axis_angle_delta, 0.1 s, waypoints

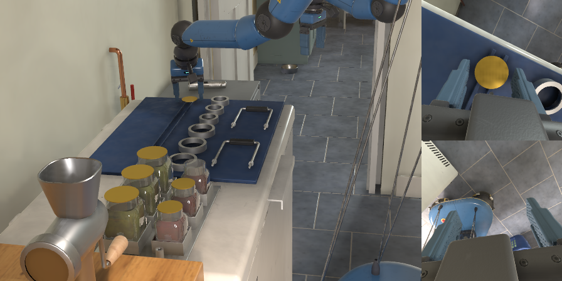R 507 -352 85, 0 0 -100, 0 -100 0, 94. L 655 132 33, 22 -26 -94, -77 -64 1, 61. Base. Camera -558 1522 677, 58 -71 -40, -79 -62 -5

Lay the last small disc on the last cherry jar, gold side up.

right position: 0.0 0.0 0.1
left position: 0.0 -0.1 -0.2; rotation: -0.53 0.06 0.85 0.3
base: 0.0 0.0 0.0
